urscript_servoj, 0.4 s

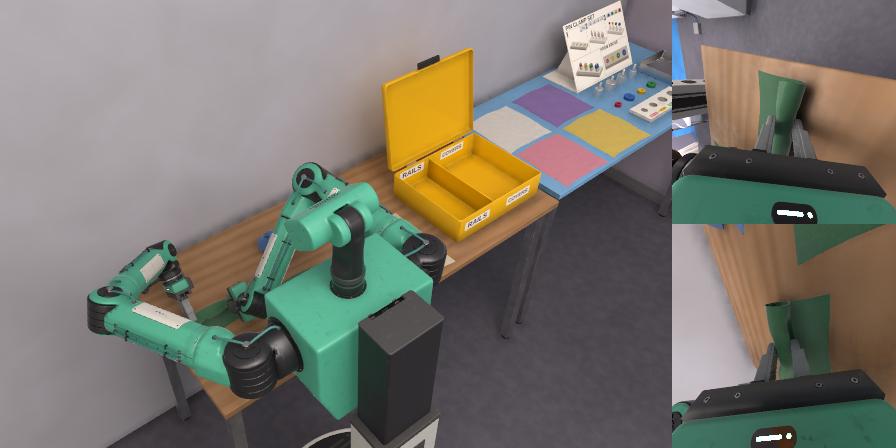R joints 95 -4 -130 107 33 -80 44, 549 64 26, 79 1 -62, -62 0 -79, 21. L joints 87 28 -113 73 120 -94 -50, 565 197 28, -61 -1 -80, 80 0 -61, 25. Torso joints 615. Base. Camera -689 591 1519, 59 -44 -67, -61 -79 -1
servoj([1.6514, -0.0628, -2.2650, 1.8698, 0.5781, -1.3992, 0.7610]) # right
rq_move(207) # right
servoj([1.5118, 0.4891, -1.9638, 1.2750, 2.0885, -1.6345, -0.8675]) # left
rq_move(197) # left
set_torso([0.615])
set_base([0.000, 0.000, 0.0000])

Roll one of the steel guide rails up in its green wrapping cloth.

servoj([1.6505, -0.0590, -2.2599, 1.8671, 0.5815, -1.3981, 0.7643]) # right
rq_move(184) # right
servoj([1.5102, 0.4905, -1.9629, 1.2793, 2.0870, -1.6354, -0.8762]) # left
rq_move(254) # left
set_base([0.000, 0.000, 0.0002])
